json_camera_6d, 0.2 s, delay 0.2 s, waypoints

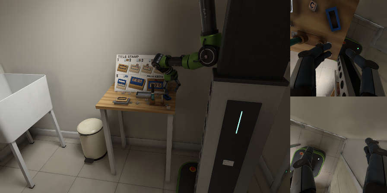R 795 -186 1312, 12 67 74, 95 -29 10, 126, tips 0 -75 146, 12 74 147, -12 74 147. L 180 -40 1218, 11 83 55, 99 -13 0, 36, tips 0 27 145, 12 -26 147, -12 -26 147. Base. Camera 652, -3 -88 -48
{"right": {"position": [0.795, -0.186, 1.312], "rotation": [-0.277, -0.689, 0.669, 0.953, -0.287, 0.099], "gripper": 0.126, "thumb": [0.000, -0.075, 0.146], "index": [0.012, 0.074, 0.147], "middle": [-0.012, 0.074, 0.147]}, "left": {"position": [0.180, -0.040, 1.218], "rotation": [-0.071, -0.546, 0.835, 0.991, -0.134, -0.003], "gripper": 0.036, "thumb": [0.000, 0.027, 0.145], "index": [0.012, -0.026, 0.147], "middle": [-0.012, -0.026, 0.147]}, "base": [0.000, 0.000, 0.000]}

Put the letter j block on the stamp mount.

{"right": {"position": [0.795, -0.186, 1.312], "rotation": [-0.277, -0.690, 0.668, 0.953, -0.286, 0.099], "gripper": 0.126, "thumb": [0.000, -0.075, 0.146], "index": [0.012, 0.074, 0.147], "middle": [-0.012, 0.074, 0.147]}, "left": {"position": [0.160, 0.029, 1.180], "rotation": [-0.128, -0.405, 0.905, 0.992, -0.073, 0.107], "gripper": 0.035, "thumb": [0.000, 0.027, 0.145], "index": [0.012, -0.026, 0.146], "middle": [-0.012, -0.026, 0.146]}, "base": [0.000, 0.000, 0.000]}
